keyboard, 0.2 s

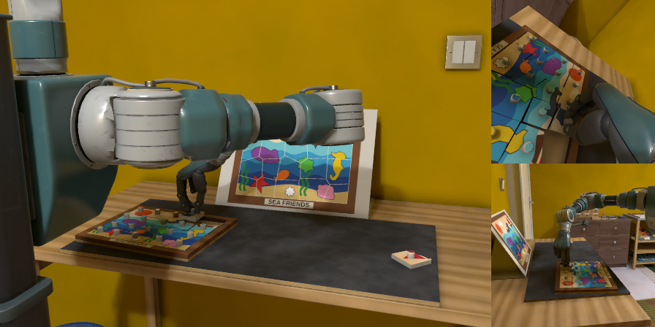R -133 375 1152, 1 100 0, -86 1 51, 6, tips 15 36 125, 24 57 125, 6 57 126, -10 43 56, -22 42 51. Base. Camera 432, 0 23 97, 100 2 0

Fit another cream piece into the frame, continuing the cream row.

> f1 w1 e1 x6 thumb -1 0 0
